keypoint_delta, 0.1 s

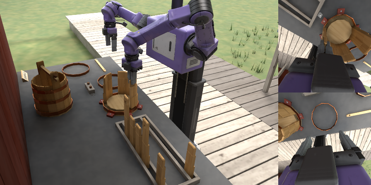R -163 542 1416, 0 100 0, -43 0 90, 94. L -27 603 1090, 1 100 0, -78 1 62, 8. Base. Camera 1595, 1 52 85, 100 -1 0

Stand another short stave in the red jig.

R500500500 L498501504504500496492501506 B500500500
